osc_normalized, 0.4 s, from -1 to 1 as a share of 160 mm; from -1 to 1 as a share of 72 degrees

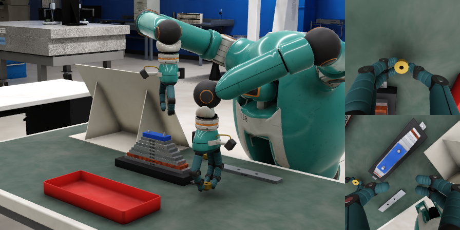R 486 -33 172, -1 0 -100, -52 -85 1, 47, tips 0 -33 129, 12 32 131, -12 31 130. L 544 192 31, 0 0 -100, 98 20 0, 19, tips 0 18 145, 12 -17 146, -12 -17 146. Base. Camera 1453 1155 499, -62 -75 -21, -77 64 1

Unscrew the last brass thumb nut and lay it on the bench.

[0.259, 0.019, -0.195, -0.001, -0.003, -0.569, 0.25, 0.000, 0.000, 0.000, 0.000, 0.000, 0.000, 0.000, 0.000, 0.000, 0.005, 0.004, -0.083, 0.001, 0.002, -0.005, 0.95, 0.000, 0.000, 0.000, 0.000, 0.000, 0.000, 0.000, 0.000, 0.000, 0.000, 0.000, 0.000]
